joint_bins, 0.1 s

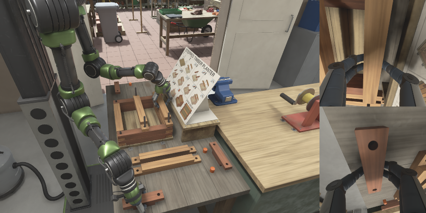R joints 64 -15 99 2 -49 -150, 275 -496 847, 31 17 -94, -6 98 16, 32, tips 0 -25 144, 12 24 146, -12 24 146. L joints -33 4 98 -21 -70 -146, 485 -2 952, -3 0 -100, 100 -1 -3, 31, tips 0 25 144, 12 -24 146, -12 -24 146. Torso joints 775. Base. Camera 230 -921 1626, 21 78 -59, 97 -25 1

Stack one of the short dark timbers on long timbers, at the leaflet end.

128 128 128 128 128 128 34 128 128 128 128 128 128 128 128 128 128 128 127 128 129 128 33 128 128 128 128 128 128 128 128 128 128 128 128 128
